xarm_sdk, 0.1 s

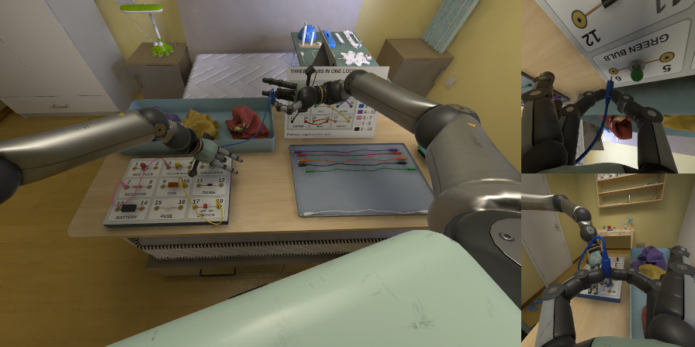R 651 -239 290, 7 100 1, 100 -7 0, 5, tips 0 -13 129, 23 91 139, 0 9 130, -23 88 141. L 643 -36 92, 26 -43 -86, 75 65 -10, 4, tips 0 12 144, 23 -82 144, 0 -9 147, -23 -80 145. Base. Head -19 54. Camera 126 -25 684, 55 -18 -81, -32 -95 0
right.set_servo_cartesian([650.6, -239.3, 290.3, -16.2, -89.4, -77.8])
right.set_gripper_position(32)
right.move_thumb(0.0, -13.1, 128.8)
right.move_index(23.0, 91.1, 138.6)
right.move_middle(0.0, 9.3, 130.2)
right.move_ring(-23.0, 87.6, 140.7)
left.set_servo_cartesian([643.4, -36.2, 92.2, -173.2, 29.5, 134.1])
left.set_gripper_position(25)
left.move_thumb(0.0, 12.4, 144.2)
left.move_index(23.0, -82.2, 143.5)
left.move_middle(0.0, -9.1, 146.8)
left.move_ring(-23.0, -79.8, 144.6)
base.move(0.0, 0.0, 0.0)
head.move(-18.5, 54.1)

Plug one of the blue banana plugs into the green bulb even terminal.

right.set_servo_cartesian([650.8, -241.3, 287.6, -17.4, -89.5, -76.5])
right.set_gripper_position(0)
right.move_thumb(0.0, -10.7, 127.6)
right.move_index(23.0, 91.0, 139.0)
right.move_middle(0.0, 3.4, 126.4)
right.move_ring(-23.0, 87.4, 140.8)
left.set_servo_cartesian([642.9, -36.4, 92.3, -173.2, 29.5, 134.2])
left.set_gripper_position(0)
left.move_thumb(0.0, -10.1, 132.6)
left.move_index(23.0, -81.8, 143.7)
left.move_middle(0.0, 26.0, 123.8)
left.move_ring(-23.0, -80.2, 144.4)
base.move(0.1, 0.0, 0.0)
head.move(-18.4, 54.1)
